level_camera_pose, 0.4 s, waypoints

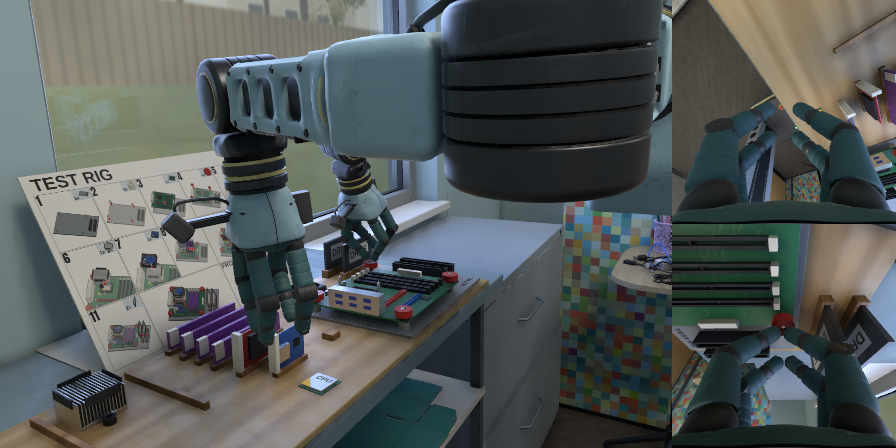R 56 270 986, 20 93 31, -84 0 55, 2, tips 19 -11 130, 19 8 129, -19 8 129, -19 -8 129. L -69 208 511, 7 100 2, -40 1 92, 18, tips 18 17 131, 19 -17 131, -19 -17 131, -19 17 131. Base. Camera 342, -1 22 98, 100 5 0
R514567496520593531416500555002t500500500i500500500m500500500r500500500 L483552378507600502460501592018t500500500i500500500m500500500r500500500 B500500500

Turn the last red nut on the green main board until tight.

R515569495531593522441500581012t500497502i500506502m500505502r500495502 Li500499501
